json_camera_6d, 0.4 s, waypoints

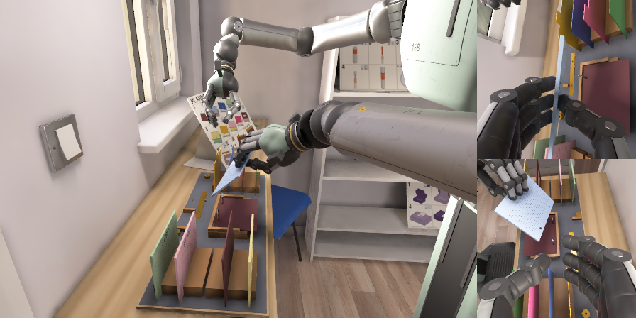R -52 -116 816, -5 92 -38, -100 -3 6, 12, tips 0 -16 145, 23 14 146, 0 14 146, -23 14 146. L 20 1 673, -62 28 74, 65 71 27, 0, tips 0 8 144, 23 -7 146, 0 -7 146, -23 -7 146. Base. Camera 455, 0 -92 -38
{"right": {"position": [-0.052, -0.116, 0.816], "rotation": [-0.045, -0.383, -0.923, -0.997, -0.033, 0.063], "gripper": 0.012, "thumb": [0.000, -0.016, 0.145], "index": [0.023, 0.014, 0.146], "middle": [0.000, 0.014, 0.146], "ring": [-0.023, 0.014, 0.146]}, "left": {"position": [0.020, 0.001, 0.673], "rotation": [0.453, -0.644, 0.617, 0.645, 0.714, 0.272], "gripper": 0.000, "thumb": [0.000, 0.008, 0.144], "index": [0.023, -0.007, 0.146], "middle": [0.000, -0.007, 0.146], "ring": [-0.023, -0.007, 0.146]}, "base": [0.000, 0.000, 0.000]}

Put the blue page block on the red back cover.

{"right": {"position": [-0.052, -0.117, 0.816], "rotation": [-0.045, -0.383, -0.923, -0.997, -0.033, 0.063], "gripper": 0.013, "thumb": [0.000, -0.016, 0.145], "index": [0.023, 0.015, 0.146], "middle": [0.000, 0.015, 0.146], "ring": [-0.023, 0.015, 0.146]}, "left": {"position": [0.044, 0.055, 0.712], "rotation": [0.372, -0.472, 0.799, 0.271, 0.879, 0.393], "gripper": 0.000, "thumb": [0.000, -0.020, 0.126], "index": [0.023, 0.009, 0.139], "middle": [0.000, 0.009, 0.139], "ring": [-0.023, 0.009, 0.138]}, "base": [0.000, 0.000, 0.000]}
